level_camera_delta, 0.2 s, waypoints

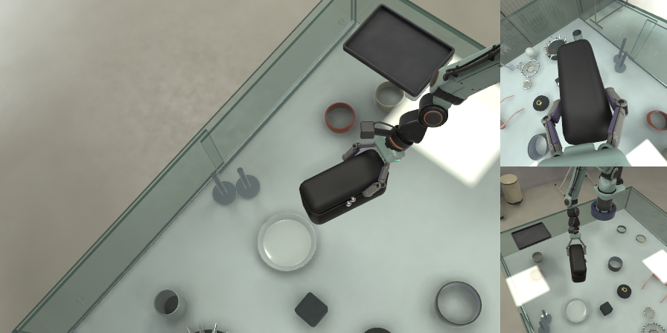R 36 1165 410, -64 70 -30, -42 0 91, 69. Camera 1256, -14 93 35, 99 15 0

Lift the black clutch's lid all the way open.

R500508498499500499490
